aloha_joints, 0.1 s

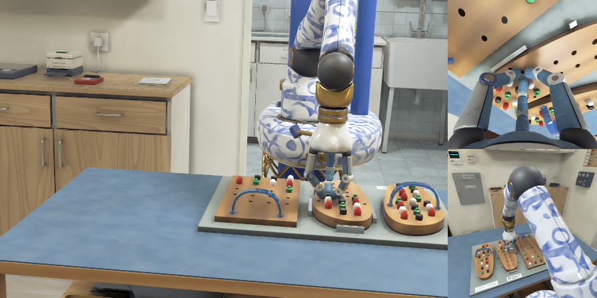R joints -16 41 -13 95 13 45 -119, 555 59 850, 0 0 -100, -44 90 0, 9, tips 0 -12 146, 12 7 146, -11 7 146. Torso joints 516. Base. Camera 1938 19 1269, -96 -13 -24, -14 99 3
[-0.284, 0.719, -0.230, 1.665, 0.220, 0.778, -2.079, 0.06, 0.000, -0.012, 0.146, 0.012, 0.007, 0.146, -0.011, 0.007, 0.146, 0.516, 0.000, 0.000, 0.000]

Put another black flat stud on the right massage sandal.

[-0.284, 0.720, -0.230, 1.665, 0.220, 0.777, -2.079, 0.06, 0.000, -0.013, 0.146, 0.013, 0.007, 0.146, -0.012, 0.007, 0.146, 0.516, 0.000, 0.000, 0.000]
